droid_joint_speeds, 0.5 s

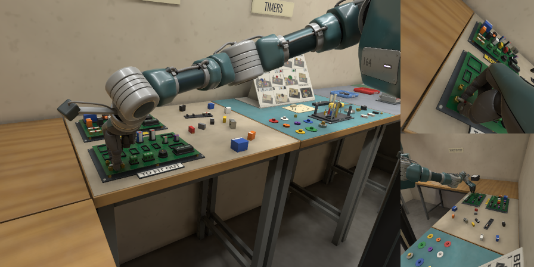R joints 67 -8 -79 50 26 -99 109, 644 76 881, 4 -4 -100, 60 -80 6, 0, tips 16 35 125, 17 56 126, 6 45 64, -10 42 57, -22 41 52. Torso joints 732. Base. Camera 398 572 1178, 9 -92 -38, -99 -12 5

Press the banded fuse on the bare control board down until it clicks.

[0.06, 0.03, 0.01, 0.03, 0.15, -0.01, -0.02, 0.95, -0.002, -0.002, 0.000, -0.002, 0.009, -0.002, 0.000, 0.000, 0.011, 0.001, -0.001, 0.007, -0.001, -0.002, 0.007, 0.000, 0.000, 0.000, 0.000]
